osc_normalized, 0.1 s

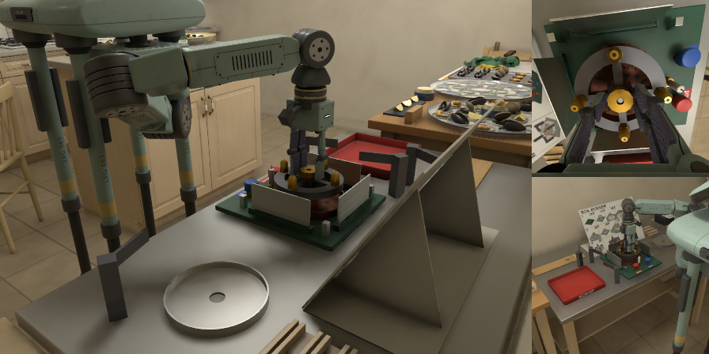R 644 45 101, 0 0 -100, -100 5 0, 43. Base. Camera 1114 -643 445, -60 70 -40, 76 64 -2

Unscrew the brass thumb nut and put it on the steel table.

[0.000, 0.000, 0.000, 0.000, 0.000, 0.000, 0.53, 0.000, 0.000, 0.000]
